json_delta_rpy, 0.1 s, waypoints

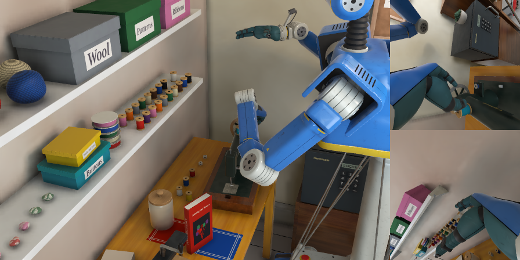R 420 -244 1279, 32 94 7, 94 -31 -12, 96, tips 15 -12 123, 21 106 124, 4 106 125. L 395 -160 920, 37 -28 -88, 61 79 1, 24, tips 16 -20 125, 15 -74 126, 6 -44 75. Camera 141 1364 1761, 27 -83 -49, -96 -29 -3

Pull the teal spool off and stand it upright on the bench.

{"right": {"position": {"x": 0.1, "y": -1.2, "z": 0.4}}, "left": {"position": {"x": 30.5, "y": 5.7, "z": 20.2}, "rotation": {"roll": -0.5, "pitch": 0.0, "yaw": -9.0}, "grip": 0.26, "thumb": {"thumb_x": 0.1, "thumb_y": 0.3, "thumb_z": 0.0}, "index": {"index_x": -0.1, "index_y": -0.6, "index_z": -0.1}, "middle": {"middle_x": 0.0, "middle_y": 0.1, "middle_z": 0.0}}}
